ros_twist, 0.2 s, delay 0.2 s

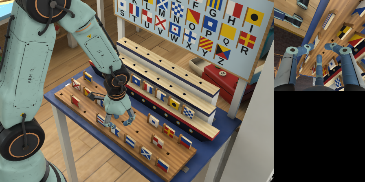R 299 -49 854, 8 5 -100, 100 -1 8, 34, tips 0 -25 147, 22 13 146, -22 12 147. Base. Camera -236 -592 1733, 55 47 -69, 67 -74 2

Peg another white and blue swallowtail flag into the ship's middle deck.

twist: {linear: {x: -0.001, y: -0.002, z: -0.020}, angular: {x: 0.02, y: 0.00, z: -0.02}}
gripper: {position: 0.034}
thumb: {thumb_x: 0.000, thumb_y: 0.000, thumb_z: 0.000}
index: {index_x: 0.000, index_y: 0.000, index_z: 0.000}
middle: {middle_x: 0.000, middle_y: 0.000, middle_z: 0.000}
cmd_vel: {linear: {x: 0.000, y: 0.000}, angular: {z: 0.00}}
